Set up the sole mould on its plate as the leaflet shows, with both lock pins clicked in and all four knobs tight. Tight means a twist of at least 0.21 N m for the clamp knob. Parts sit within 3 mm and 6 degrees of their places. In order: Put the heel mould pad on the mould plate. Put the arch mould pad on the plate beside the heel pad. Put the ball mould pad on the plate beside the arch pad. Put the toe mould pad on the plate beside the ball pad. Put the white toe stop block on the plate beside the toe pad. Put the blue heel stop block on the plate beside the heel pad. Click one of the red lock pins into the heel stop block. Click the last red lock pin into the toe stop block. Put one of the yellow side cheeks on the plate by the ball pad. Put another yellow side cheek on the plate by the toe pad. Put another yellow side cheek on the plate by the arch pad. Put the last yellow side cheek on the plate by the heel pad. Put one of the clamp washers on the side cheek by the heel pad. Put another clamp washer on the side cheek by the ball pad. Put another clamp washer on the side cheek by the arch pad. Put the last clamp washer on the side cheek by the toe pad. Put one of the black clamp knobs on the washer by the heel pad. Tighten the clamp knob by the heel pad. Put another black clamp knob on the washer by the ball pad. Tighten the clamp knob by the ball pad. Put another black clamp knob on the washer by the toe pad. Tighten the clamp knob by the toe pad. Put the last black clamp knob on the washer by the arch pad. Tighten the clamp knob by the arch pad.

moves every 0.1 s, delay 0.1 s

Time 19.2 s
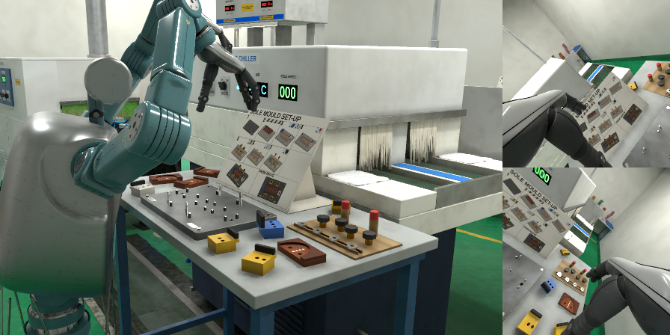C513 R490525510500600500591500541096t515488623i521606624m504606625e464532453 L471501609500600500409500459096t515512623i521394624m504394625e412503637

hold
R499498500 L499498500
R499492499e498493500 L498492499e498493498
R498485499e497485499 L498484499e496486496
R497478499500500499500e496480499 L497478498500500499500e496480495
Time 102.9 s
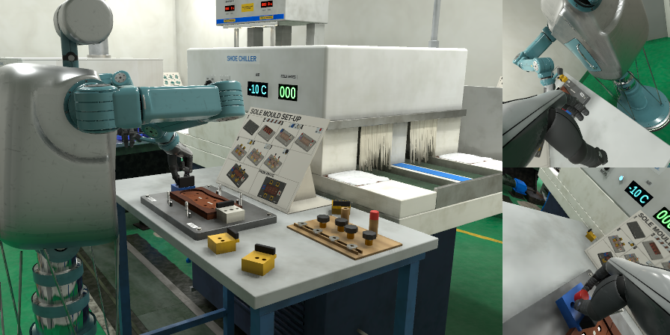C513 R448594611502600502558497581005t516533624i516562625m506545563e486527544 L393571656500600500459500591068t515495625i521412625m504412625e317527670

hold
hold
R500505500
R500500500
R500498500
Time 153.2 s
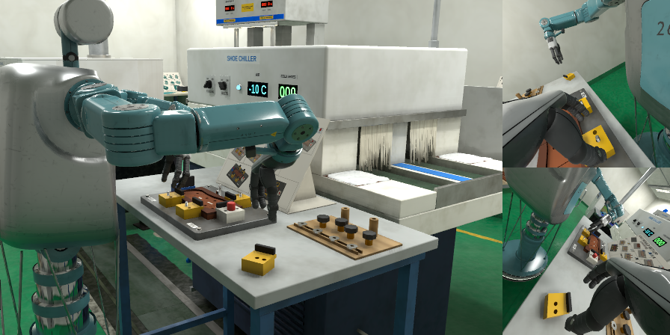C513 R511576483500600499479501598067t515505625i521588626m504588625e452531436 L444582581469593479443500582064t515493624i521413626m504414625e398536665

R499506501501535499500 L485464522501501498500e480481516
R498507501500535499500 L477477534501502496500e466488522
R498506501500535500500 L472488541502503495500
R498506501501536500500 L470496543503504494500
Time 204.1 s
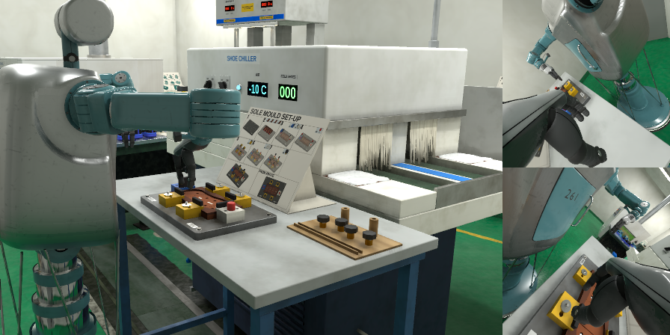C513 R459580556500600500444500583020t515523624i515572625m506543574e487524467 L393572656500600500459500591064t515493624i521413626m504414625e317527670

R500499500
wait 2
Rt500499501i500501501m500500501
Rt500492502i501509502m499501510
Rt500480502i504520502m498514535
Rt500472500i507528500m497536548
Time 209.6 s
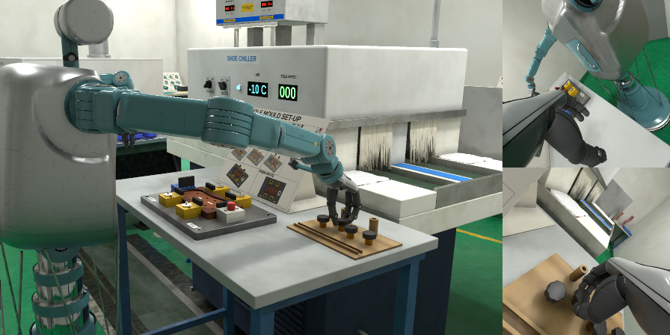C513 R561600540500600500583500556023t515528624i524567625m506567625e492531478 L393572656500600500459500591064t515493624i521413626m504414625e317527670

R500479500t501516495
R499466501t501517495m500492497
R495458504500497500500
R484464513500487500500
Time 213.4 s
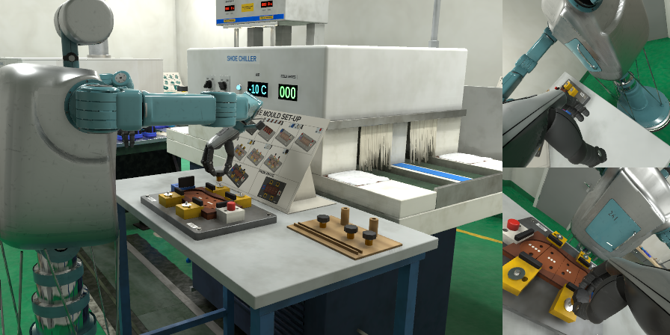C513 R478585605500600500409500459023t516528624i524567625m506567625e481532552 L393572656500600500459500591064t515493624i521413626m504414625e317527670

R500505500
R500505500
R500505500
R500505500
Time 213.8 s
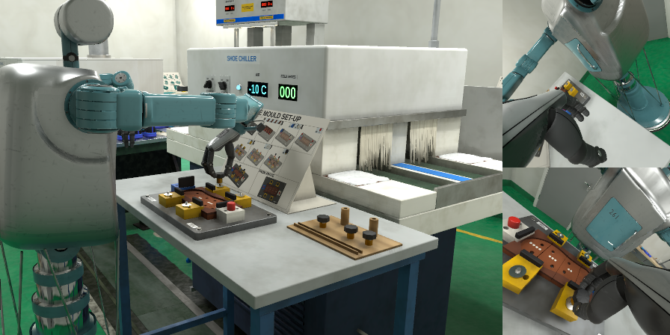C513 R478587605500600500409500459023t516528624i524567625m506567625e481533552 L393572656500600500459500591064t515493624i521413626m504414625e317527670

R500504500
R500503500
hold
hold
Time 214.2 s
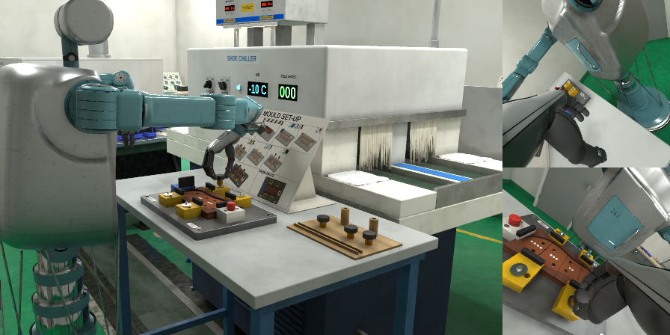C513 R478588605500600500409500459023t516528624i523566625m506567625e481533552 L393572656500600500459500591064t515493624i521413626m504414625e317527670

R500502500500524500500e515501478
R500502500500549500500
R500502500500561500500e531503439
R501502500500562500500
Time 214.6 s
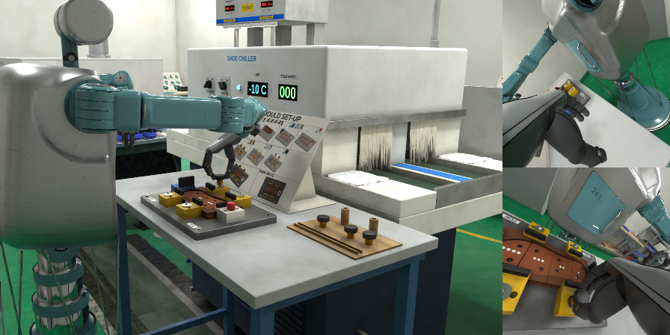C513 R478588605501600500401501514023t516528624i524566625m506566624e490534537 L393571655500600500459500591064t515493624i521413626m504414625e317527670

R501502500501560501500e519495441
R501502500501557501500t500518495i499491498
R500501500501550501500e508478463
R500501500501542501500
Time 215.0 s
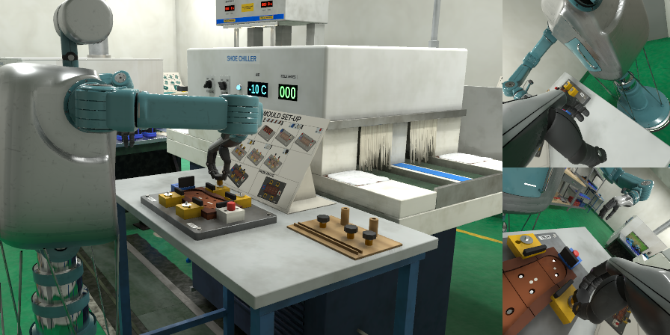C513 R478588605501600499442501581023t515528624i524566625m507566624e496529517 L393572655500600500459500591064t515493624i521413626m504414625e317527670

R501502500501537500500
R501502500501535500500
R500502499500535501500e500494494
R500502499500535501500e501515495
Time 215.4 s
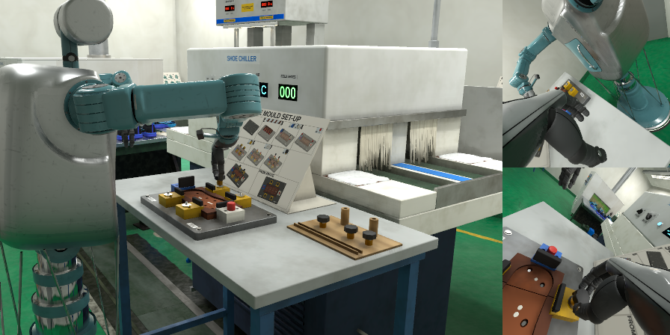C513 R478588604500600499489501599023t514528624i524566625m507567625e497521513 L393571656500600500459500591064t515493624i521413626m504414625e317527670

R500502500500536500500e501530499
R501502500500544500500e499537509
R501502500500555500500t503515496i499493498m500493498
R501502500500561499500t501506498i499497499m500497499
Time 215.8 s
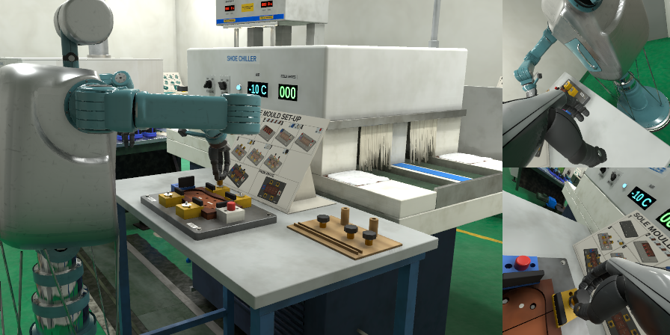C513 R478588605499600499551501586023t514528624i524566625m507567625e496533517 L393572656500600500459500591064t515493624i521413626m504414625e317527670

R501501500500561499500t499500500i500501500m500501500
R500501499500543499500t499499500
R500501499500519499500t500499500i500502500m500502500
Rt501498500i500502500m500502500
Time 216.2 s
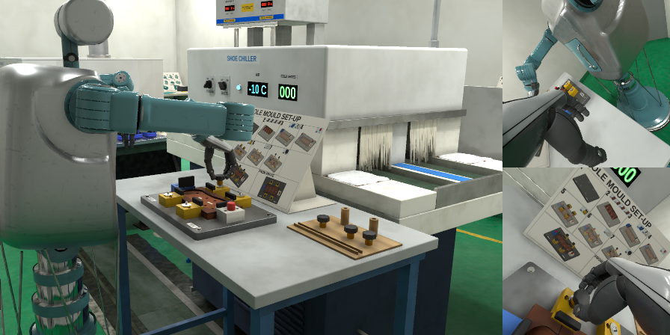C513 R478588605500600500591500542027t513526624i524568625m507569625e493537530 L393572656500600500459500591064t515493624i521413626m504414625e317527670

Rt501495500i500505500m500504500
Rt501494500i500506500m500505500
Rm500503500
R500500500500494500500i500502500
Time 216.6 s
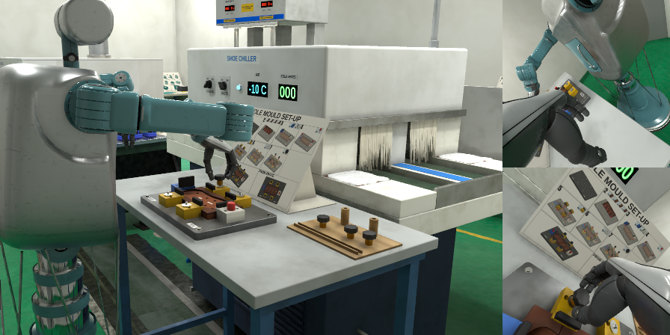C513 R478588604500600500591500542038t514521624i524574625m507573625e492537531 L393572656500600500459500591064t515493624i521413626m504414625e317527670

R501500500500474500500t501499500e507493477
R501500500500453500500
R501500499500443500500
R500500499500443501500e507490462
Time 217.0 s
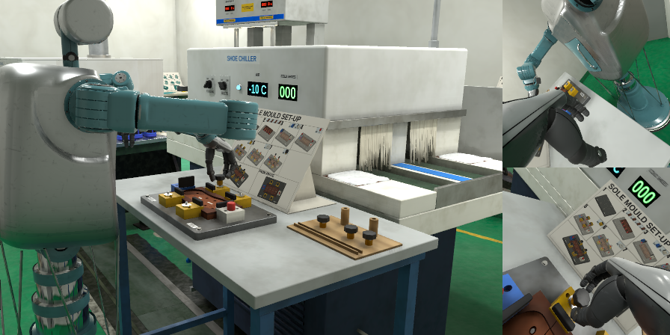C513 R478589604500600499554501584039t515520624i524574625m507574625e496534518 L393572656500600500459500591064t515493624i521413626m504414625e317527670

R500499500501449501500e504484475
R501498501501455501500
R501498501501459501500
R501499500501460501500
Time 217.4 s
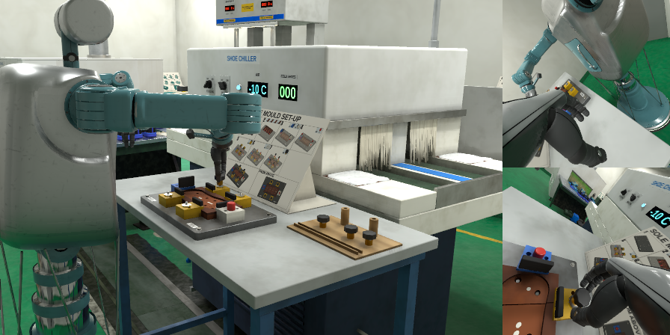C513 R478588604500600499489501599039t515520624i524574625m507574625e497530511 L393571656500600500459500591064t515493624i521413626m504414625e317527670

R501500501501460500500
R501500501500457500500e498510518
R500500501500452500500
R500500501500448500500
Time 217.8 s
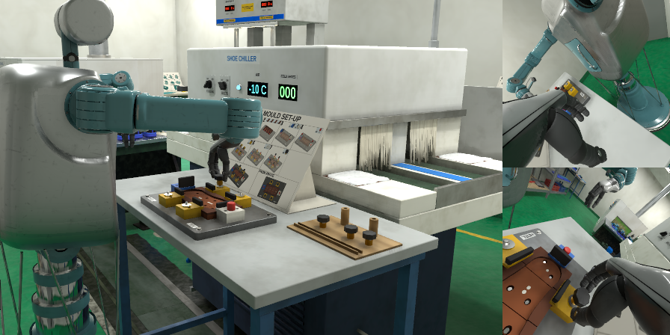C513 R479588605500600499432501574039t515520624i524574625m507574625e496534518 L393572656500600500459500591064t515493624i521413626m504414625e317527670

R499500501500444500500e486507549
R499500500500442500500
R499500501500441500500
R499501501499441499500e469493560
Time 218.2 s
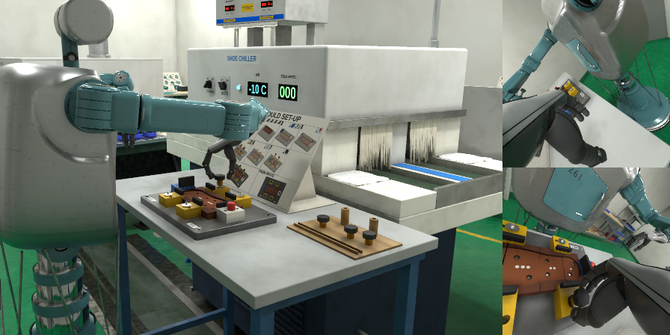C513 R478588605499600501400499500039t515520624i524574625m507574625e488536540 L393572656500600500459500591064t515493624i521413626m504414625e317527670

R499500500499441499500
R500499500500441498500t500503500i499497500m500497500
R500500500500441498500t500508500i499492500m500492500e469486537
R500500500499445498500t500502500i499500500m499500500e476481525
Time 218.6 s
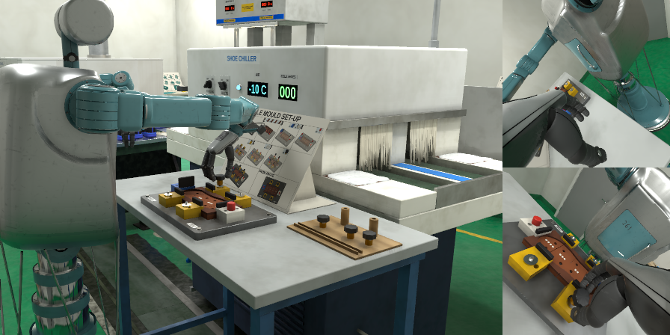C513 R478588605498600501435500424033t515522624i524571625m507571625e474532560 L393572656500600500459500591064t515493624i521413626m504414625e317527670

R501499500499464498500t501508499i500497500m499497500
R501499500499484499500t500502500i500497500m500497500
R501500499500497499500t500503500i500496500m500496500
R501500499500509499500t500497500i500496500m500496500
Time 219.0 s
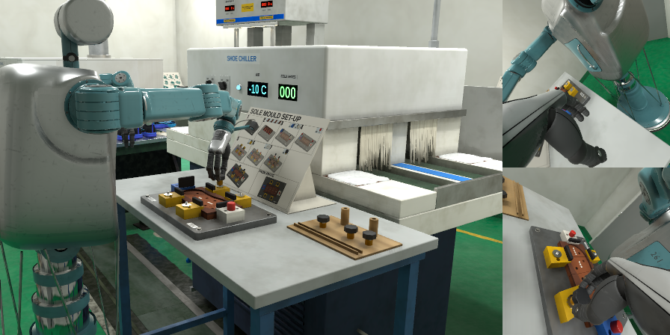C513 R478588605499600500463500407027t515525624i524568625m506567625e471529563 L393572656500600500459500591064t515493624i521413626m504414625e317527670

R501500500500531499500t500505499i500499500m500499500
R501501500500551500500t502513497i500496499m500496498
R501501500500559500500t502520495i499492498m500492497
R501500500500561500500t502518495
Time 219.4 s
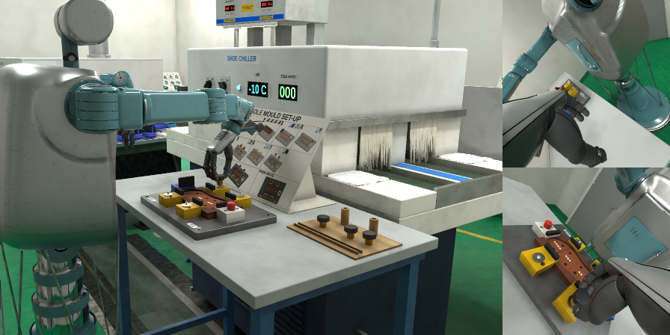C513 R478588605501600500416501446024t515528624i524567625m506567625e478532555 L393572656500600500459500591064t515493624i521413626m504414625e317527670

R501500499500561501500i498490497m500491497e537502444
R501500499501561501500t502517495m499490497
R500500499501562500500
R500500499501561500500e521492440
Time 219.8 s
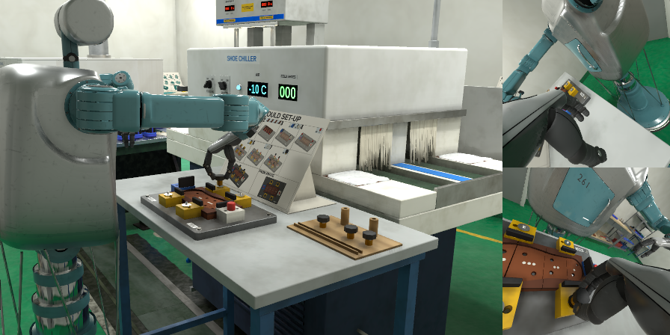C513 R478588605501600499405501532023t515528624i524567625m506566625e493532532 L393572656500600500459500591064t515493624i521413626m504414625e317527670

R500500499501556501500
R500500499501551501500e507478462
R500500500501545500500
R500500500501538500500
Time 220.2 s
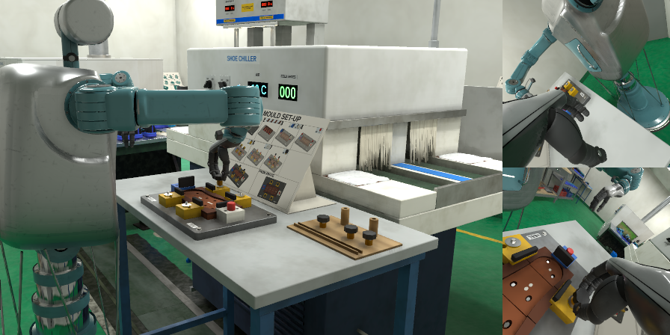C513 R478588605500600499454501589023t515528624i523567625m506566625e497524516 L393571656500600500459500591064t515493624i521413626m504414625e317527670

R500500499501534500500
R499500499500533500500e499486496
R499500499500535500500e501507497
R499500499500538501500e503528497
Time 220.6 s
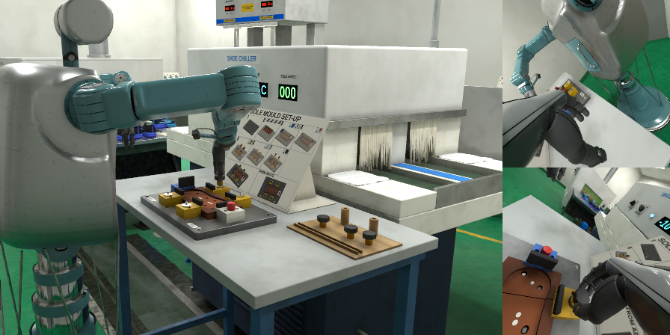C513 R478588604501600499501501600023t515528624i523567625m505566625e497519513 L393572656500600500459500591064t515493624i521413626m504414625e317527670

R500500500500540500500e502534504
R500500500500547500500
R500500500500556500500t502515496i499492498m500493497
R500500500500561500500t500506499i500497499m500497499e490508547
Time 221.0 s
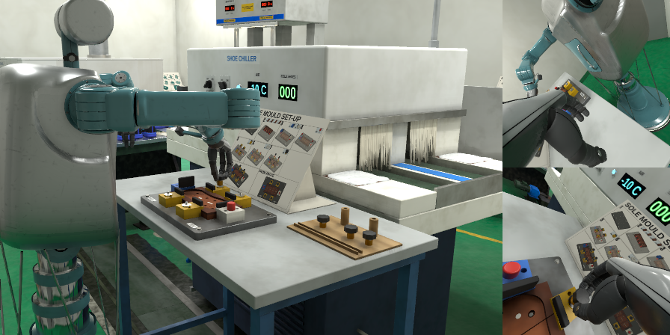C513 R478588604499600500564501577023t515528624i523567625m506566625e496529521 L393571656500600500459500591064t515493624i521413626m504414625e317527670

R500500500500560499500t499500500i500501500m500501500
R499499500500542499500t500499500
Rt500499500i500502500m500502500
R500500499499504500500t501498500i500503500m500502500
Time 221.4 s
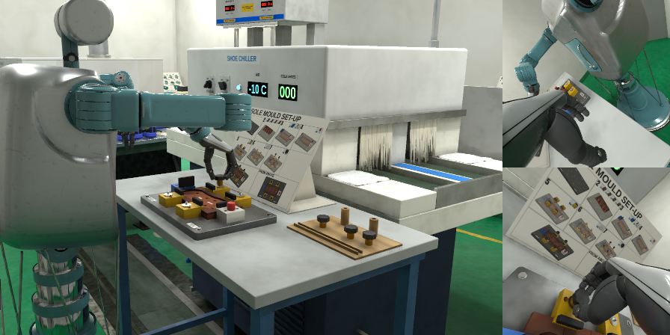C513 R478588605500600501596500528027t514525624i524568625m506568625e491532535 L393572656500600500459500591064t515493624i521413626m504414625e317527670

Rt501496500i500505500m500505500
Rt501495500m500506500
hold
R500500500500499500500m501502500
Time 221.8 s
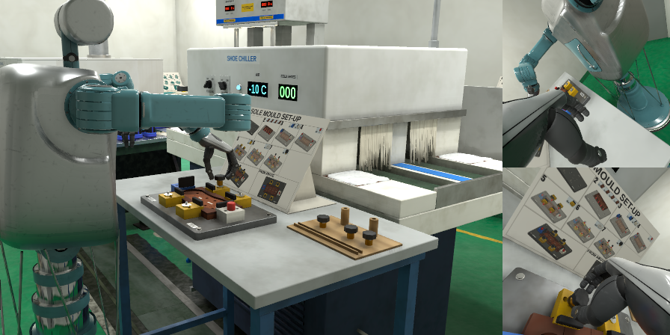C513 R478588604500600500596500527037t515521624i524573625m506573625e491532535 L393572656500600500459500591064t515493624i521413626m504414625e317527670

R500500500500482500500i500501500
R500501500500458500500e512491464
R501501499500444500500
R500500499500439501500
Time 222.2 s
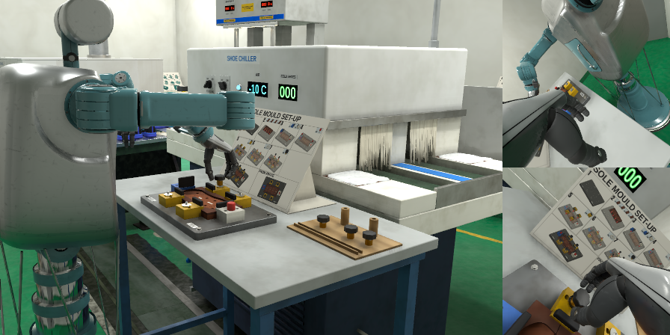C513 R478588604500600499572500570038t515520624i524574625m507574625e495529523 L393571656500600500459500591064t515493624i521413626m504414625e317527670

R500499500500444501500e507488461
R501499500501452500500e503484476
R501499500501458501500
R501499500501460501500
